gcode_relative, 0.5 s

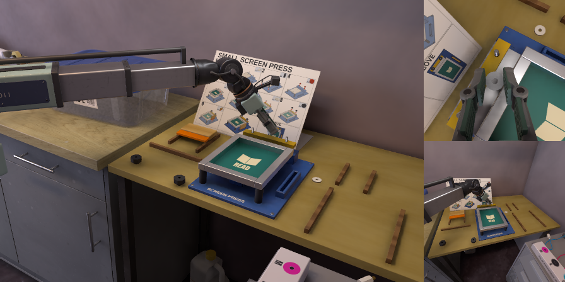R 694 -646 119, 34 -54 -77, -85 -53 -1, 24. Base. Camera -400 -1052 644, 78 44 -45, 51 -86 4

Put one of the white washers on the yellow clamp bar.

G91 G1 X12.5 Y-23.4 Z0.6 A0.5 B0.4 C-1.0 S0.0
